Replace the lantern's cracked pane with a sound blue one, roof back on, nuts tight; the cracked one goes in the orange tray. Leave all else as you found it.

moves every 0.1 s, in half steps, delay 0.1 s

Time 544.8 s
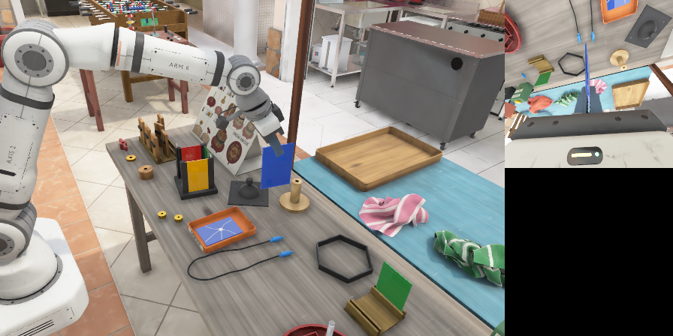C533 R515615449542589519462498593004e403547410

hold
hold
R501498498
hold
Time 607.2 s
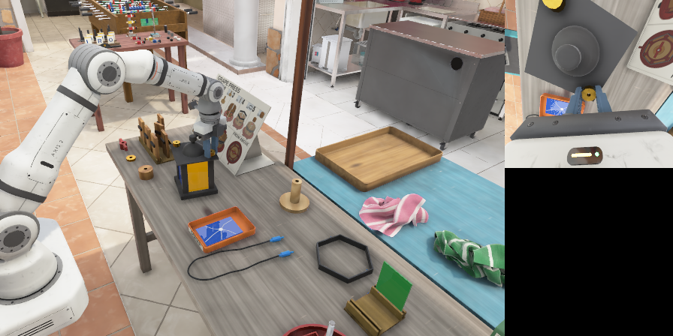C533 R466662518499600500568500573024e411568452

R501500498500604497500
R501500498500602497500
R501500498500602497500
R501500498500604497500
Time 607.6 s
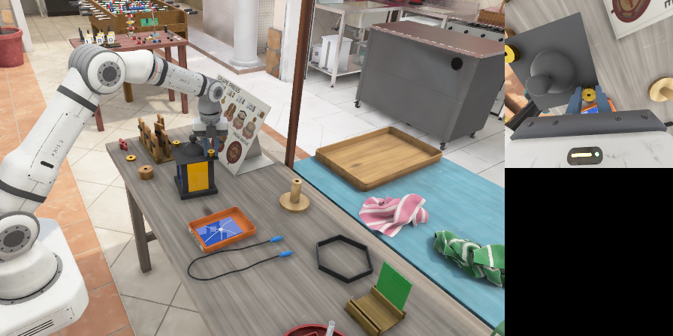C533 R466662518499600500600501507024e411568452

R501500498500598497500
R501500498500562497500
hold
R500500497500504497500
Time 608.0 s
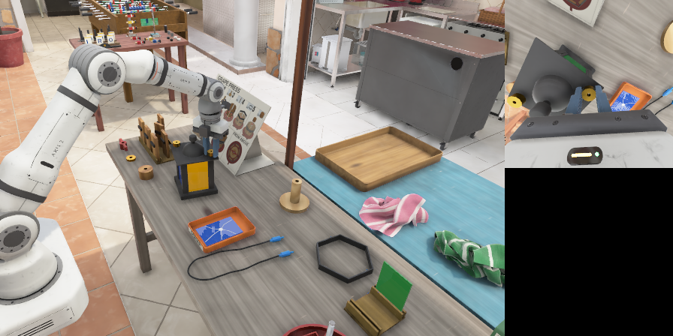C533 R466662518499600500589501454024e412568452

hold
hold
R500498500500500500500
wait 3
R498498499500500500510
R498498499500500500508
hold
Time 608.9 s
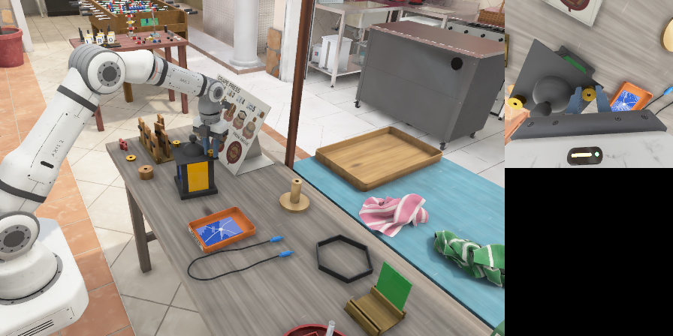C533 R466662518500600500588501453024e411568452

hold
R500500500500496500500
R501502498498464499500
R501500498498422499500
